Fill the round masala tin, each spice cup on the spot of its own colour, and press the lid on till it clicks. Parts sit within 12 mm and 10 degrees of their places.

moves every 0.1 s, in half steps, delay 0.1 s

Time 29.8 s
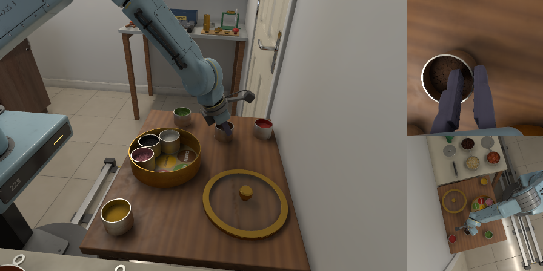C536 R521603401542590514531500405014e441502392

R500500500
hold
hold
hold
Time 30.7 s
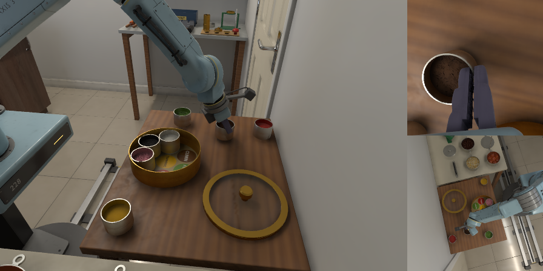C536 R521599401542590514531500405003e440501393

R484416484500508500500
R461434465500510500500
R439462444500510500500
R429488433500510500500
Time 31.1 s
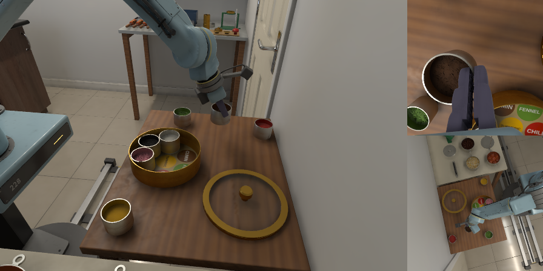C536 R515584395543590511526500403003e430490394

R427502434500510500500
R428512438500510500500
R433516440501510502500
R449516454501510502500
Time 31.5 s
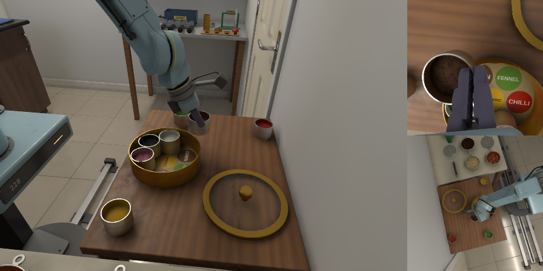C536 R499585381544589508518500402003e423480383

R464514468500508500500
R480510484
hold
hold
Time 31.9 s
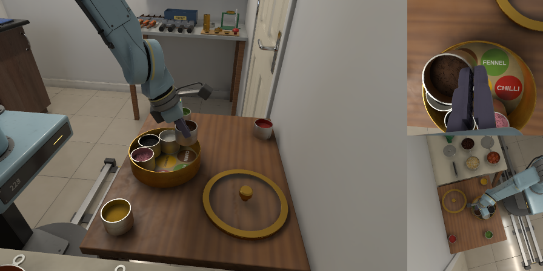C536 R493587375544589506514500401003e421477373

hold
R500506500498500501500
R501516502496500499500
R501520504
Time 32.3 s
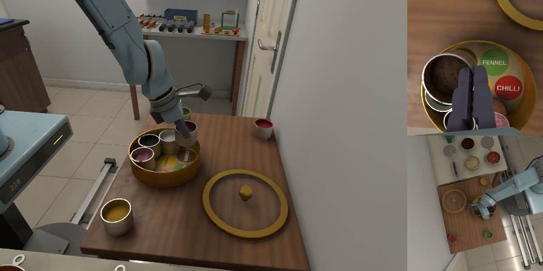C536 R493588375544590506514499401003e421477374

R503524501
R501534504
R500542506
R497542505
